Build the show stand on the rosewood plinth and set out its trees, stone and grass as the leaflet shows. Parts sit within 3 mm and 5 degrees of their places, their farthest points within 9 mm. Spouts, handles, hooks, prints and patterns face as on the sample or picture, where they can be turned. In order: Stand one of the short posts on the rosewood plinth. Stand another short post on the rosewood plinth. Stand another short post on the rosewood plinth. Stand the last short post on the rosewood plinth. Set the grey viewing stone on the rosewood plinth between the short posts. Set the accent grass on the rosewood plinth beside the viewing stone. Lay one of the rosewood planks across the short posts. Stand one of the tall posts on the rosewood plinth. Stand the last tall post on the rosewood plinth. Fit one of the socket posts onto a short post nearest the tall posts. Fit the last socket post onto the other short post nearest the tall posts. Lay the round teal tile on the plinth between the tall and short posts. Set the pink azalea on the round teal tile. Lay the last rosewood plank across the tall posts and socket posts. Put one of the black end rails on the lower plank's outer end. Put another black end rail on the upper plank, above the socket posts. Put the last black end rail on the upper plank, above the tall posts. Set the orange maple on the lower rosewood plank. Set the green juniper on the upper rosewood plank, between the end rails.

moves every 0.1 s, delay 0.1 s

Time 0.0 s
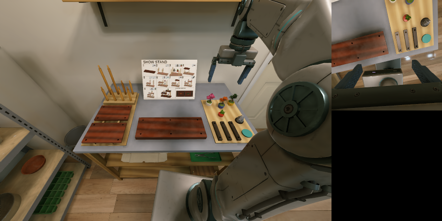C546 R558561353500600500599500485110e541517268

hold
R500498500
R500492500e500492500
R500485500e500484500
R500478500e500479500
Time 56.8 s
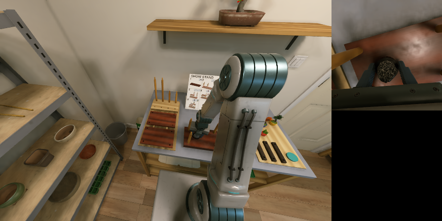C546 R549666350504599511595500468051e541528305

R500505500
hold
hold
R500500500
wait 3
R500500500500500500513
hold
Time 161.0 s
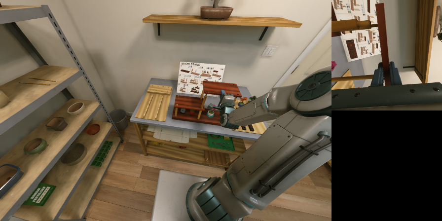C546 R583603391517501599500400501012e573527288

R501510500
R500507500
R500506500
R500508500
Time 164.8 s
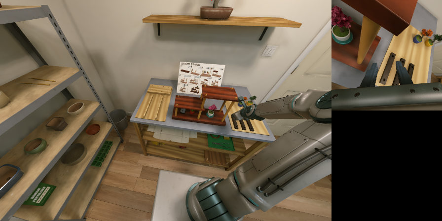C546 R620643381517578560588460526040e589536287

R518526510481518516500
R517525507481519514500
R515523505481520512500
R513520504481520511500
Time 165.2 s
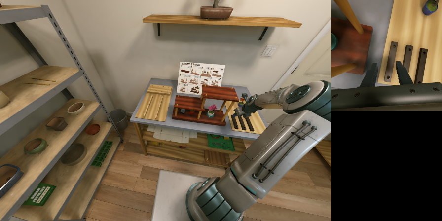C546 R629654386509594534599488508040e592546304

R510516502484516508500
R507511501489512505500
R503505500494507503500
R501502500
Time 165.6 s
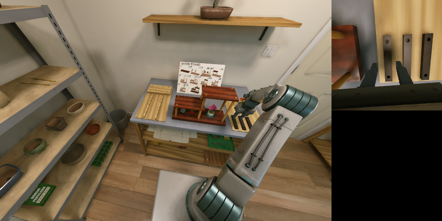C546 R633661387502599510599499485040e593558316

hold
R500500499
hold
hold
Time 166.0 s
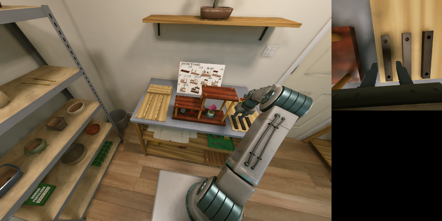C546 R633661387501600508598500483040e593559318

hold
hold
R500500499
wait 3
R500509501
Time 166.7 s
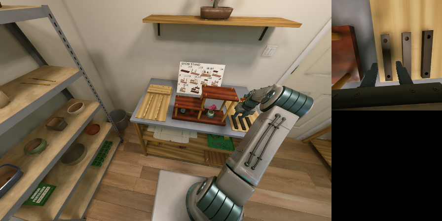C546 R633661387501600508599500483040e593559317

R501517501
R501522501
R500521500
R500519500
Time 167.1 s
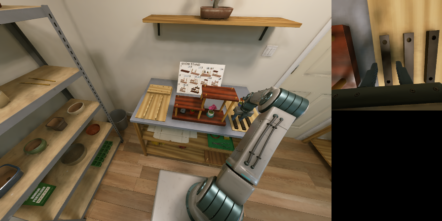C546 R634668387501600508599500483040e594562319

R500516500
R500509500
hold
hold
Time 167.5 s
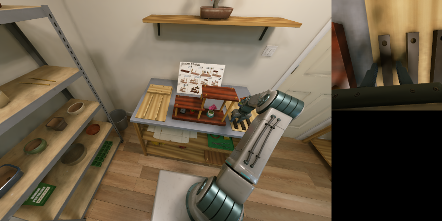C546 R634673387501600508599500483040e595565321

R500500500500500500460
hold
hold
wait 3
R500489500
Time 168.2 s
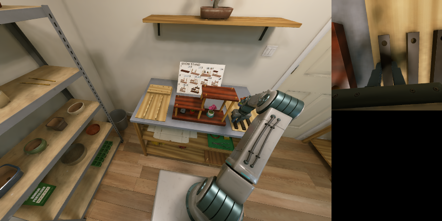C546 R634674387501600508599500483021e595565321

R501478500
R501467500
R502460500499500501500
R504450501498499502500
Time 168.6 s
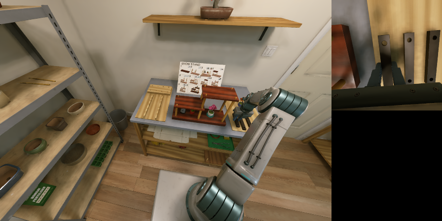C546 R634666387502600508599500483021e594561319

R504443502498499502500
R501440502498499502500
R497439503497499502500
R492439505497500502500
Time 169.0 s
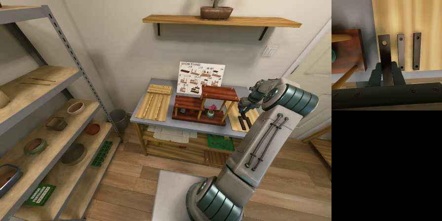C546 R635643388499600506599502484021e591555315

R486441506497500501500
R478444506497499501500
R470448507
R462455509498500501500
